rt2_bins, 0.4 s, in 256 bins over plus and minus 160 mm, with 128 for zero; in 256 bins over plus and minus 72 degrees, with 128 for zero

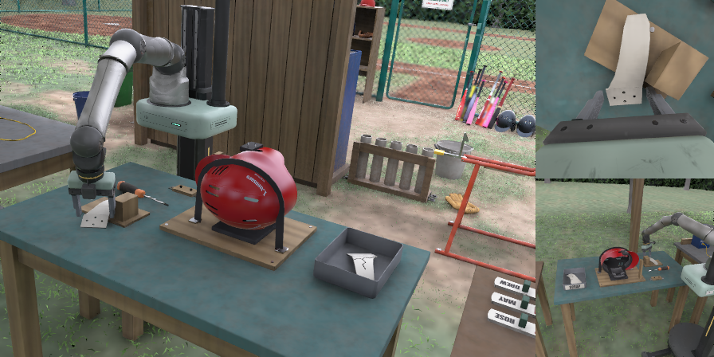R 625 226 36, -19 -13 -97, -55 83 0, 78. Base. Camera 1495 1186 656, -83 -42 -37, -48 87 8

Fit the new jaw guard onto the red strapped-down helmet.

0 128 128 118 128 128 128 75 128 128 128
